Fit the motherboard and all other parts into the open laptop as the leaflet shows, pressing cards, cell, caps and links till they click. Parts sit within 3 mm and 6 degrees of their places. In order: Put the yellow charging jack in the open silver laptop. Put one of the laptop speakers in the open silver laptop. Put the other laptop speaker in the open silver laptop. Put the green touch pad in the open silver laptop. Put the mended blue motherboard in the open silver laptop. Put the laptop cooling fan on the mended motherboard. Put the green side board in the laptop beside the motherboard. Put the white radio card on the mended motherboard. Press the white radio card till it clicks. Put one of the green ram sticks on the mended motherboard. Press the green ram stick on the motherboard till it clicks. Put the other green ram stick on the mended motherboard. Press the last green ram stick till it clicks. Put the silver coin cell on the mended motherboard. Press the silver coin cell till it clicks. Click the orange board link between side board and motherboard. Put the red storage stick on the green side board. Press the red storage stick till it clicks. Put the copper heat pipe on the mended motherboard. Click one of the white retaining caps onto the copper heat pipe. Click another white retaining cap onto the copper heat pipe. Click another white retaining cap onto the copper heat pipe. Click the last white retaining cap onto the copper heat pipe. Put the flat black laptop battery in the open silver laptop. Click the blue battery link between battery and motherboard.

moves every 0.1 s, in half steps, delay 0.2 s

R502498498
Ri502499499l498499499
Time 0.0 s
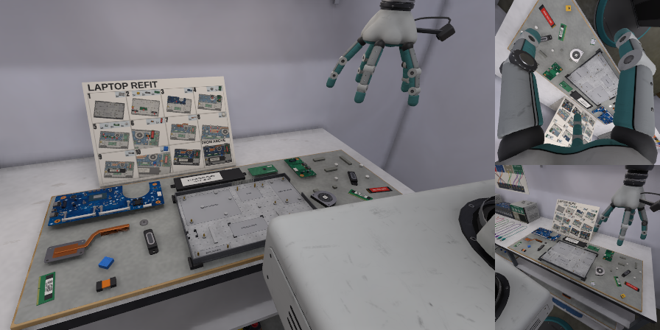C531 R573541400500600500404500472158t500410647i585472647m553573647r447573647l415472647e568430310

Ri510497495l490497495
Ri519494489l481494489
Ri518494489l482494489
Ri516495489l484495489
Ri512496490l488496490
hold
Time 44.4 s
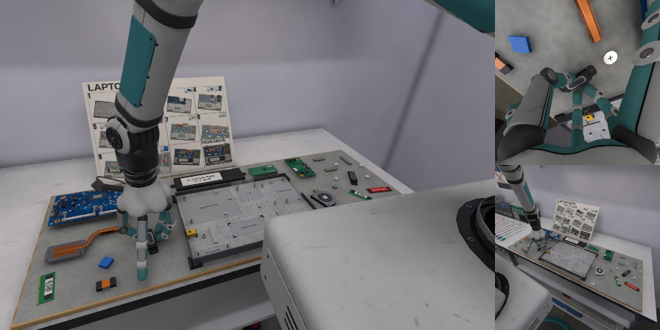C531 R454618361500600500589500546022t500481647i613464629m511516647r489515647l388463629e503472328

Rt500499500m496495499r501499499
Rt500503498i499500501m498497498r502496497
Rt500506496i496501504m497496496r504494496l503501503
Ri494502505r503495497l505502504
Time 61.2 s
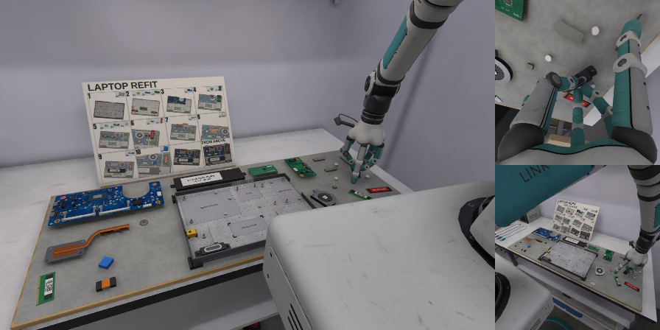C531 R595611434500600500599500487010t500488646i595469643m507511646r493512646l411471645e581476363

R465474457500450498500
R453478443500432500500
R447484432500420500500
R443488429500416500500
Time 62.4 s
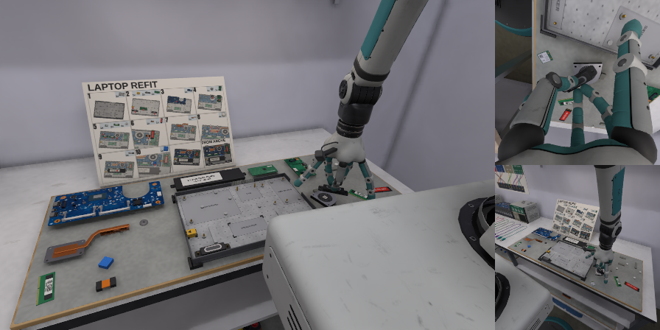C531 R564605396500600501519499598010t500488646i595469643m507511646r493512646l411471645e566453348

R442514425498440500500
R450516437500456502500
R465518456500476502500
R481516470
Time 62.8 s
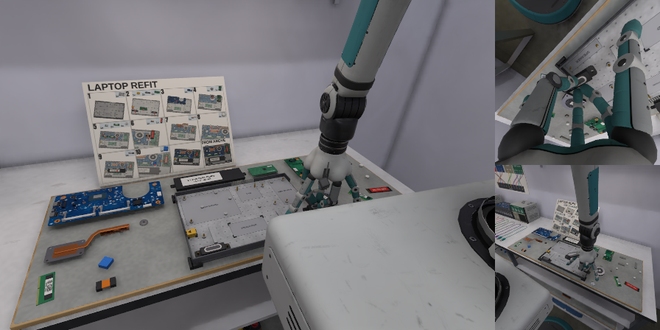C531 R550608380500600501469499595010t500488646i595469643m507511646r493511646l411471645e557450344

R492512485
R497508493
R500504498
hold
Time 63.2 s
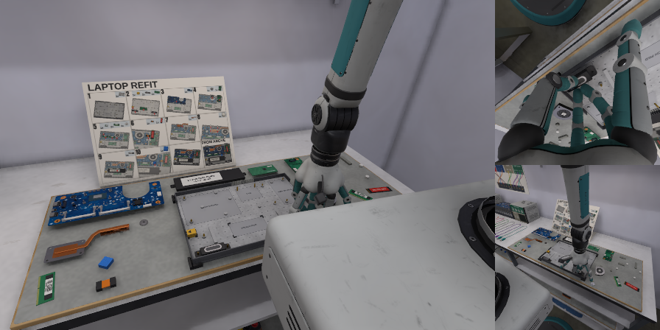C531 R546611375499600500462499593010t500488646i595469643m507511646r493511646l411471645e553451344

hold
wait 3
R504498501
hold
hold
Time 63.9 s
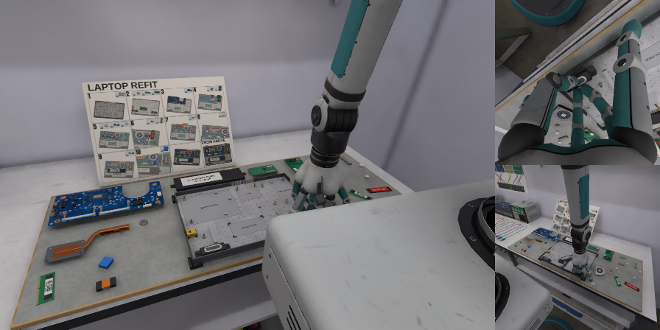C531 R546612375499600500463499593010t500488646i595469643m507511646r493511646l411471645e553452345

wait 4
R502504500502498500500
R502508500
R502508498502498502500
R502508498
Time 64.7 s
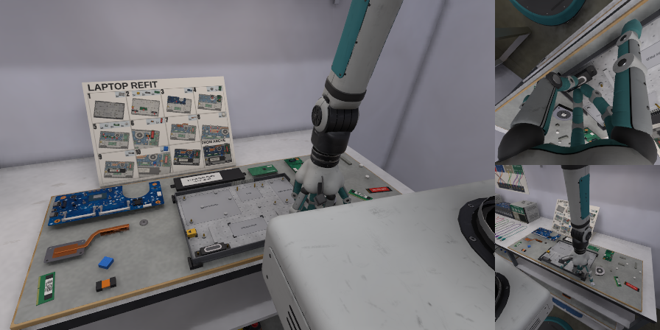C531 R546612375499600501462499593010t500488646i595469643m507511646r493511646l411471645e553452345

R502508498
R502506498
R502504498
R502504498
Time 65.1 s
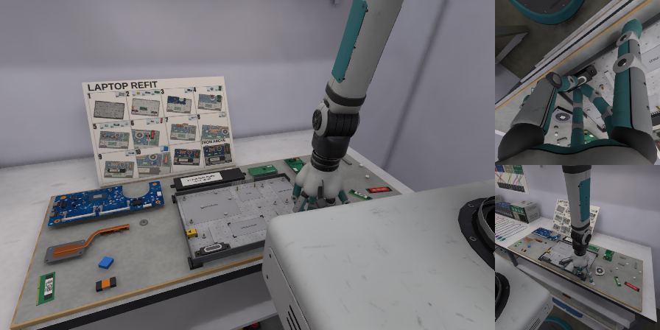C531 R546614375498600501461498592010t500488646i595469643m507512646r493511646l411471645e553453347

hold
hold
hold
hold
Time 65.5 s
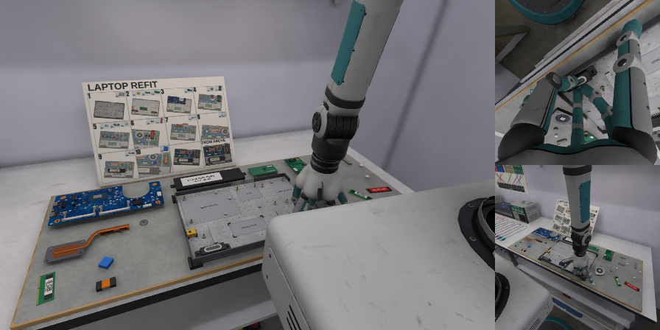C531 R546615375498600502462498592010t500488646i595469643m507512646r493511646l411471645e553454347

hold
Rt500505497i503499498m498496497l498499499
R500500498t500499499i510497493m501499499r499500499l489496494
Rt500493500i516495488m504504500r496504500l484495490
Rt500491501i514496489m505506501r495506501l484495490
Ri509497493m505506501l488496491
Rt500493502i505499496l490497492
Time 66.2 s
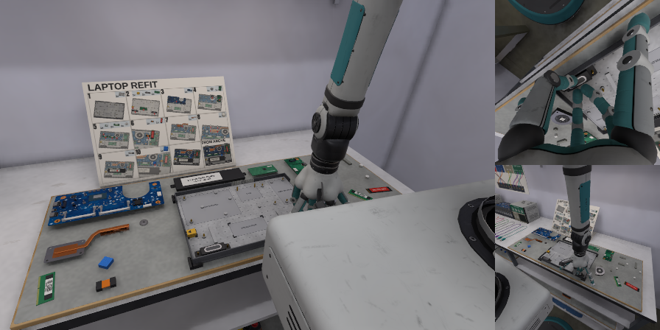C531 R546615375498600502462498592014t500485645i604466637m509513645r491513645l400468639e553454347

R503498496t500493502i505498496m501501500
R503496496t500492503l496499496
R503492496
R502486500t500498502l499499499
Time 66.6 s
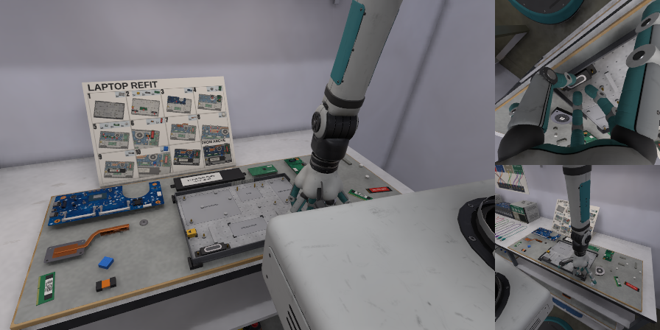C531 R546615375498600501461498592025t500481645i611464631m512517646r488517647l389464631e553454347

R502480500t500502500
R502476498t500503499
R502478498
R502484500
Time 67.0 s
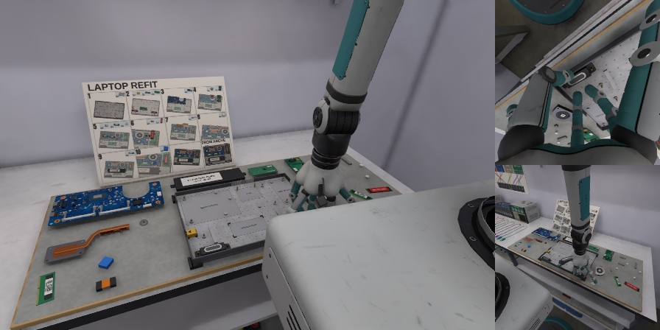C531 R546612375498600501461498592027t500477647i613463629m512517646r488517647l387463629e553452345

R502492500
hold
hold
R500498498
